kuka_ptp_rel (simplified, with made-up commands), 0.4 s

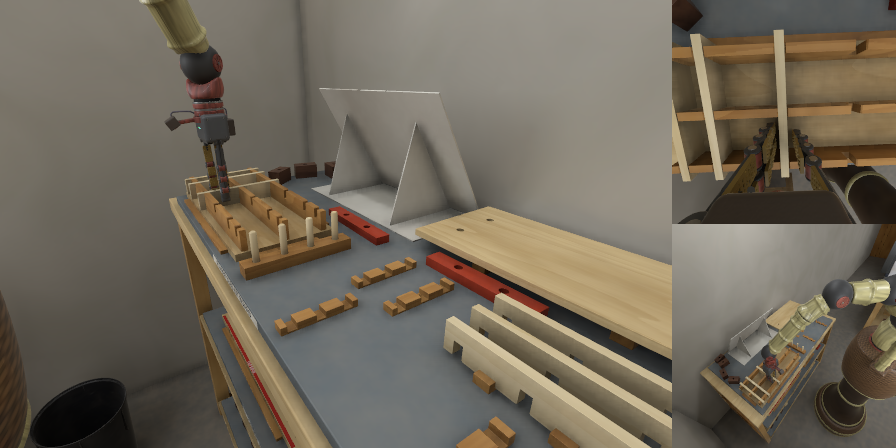R joints -61 47 32 64 -1 36 44, 364 594 69, 1 0 -100, 30 -96 0, 26. Torso joints 411. Base. Camera 432 -278 321, 21 90 -38, 97 -24 -3

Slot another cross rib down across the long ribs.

PTP_REL {A1 1.86, A2 -7.77, A3 0.75, A4 5.68, A5 0.03, A6 1.17, A7 1.87}
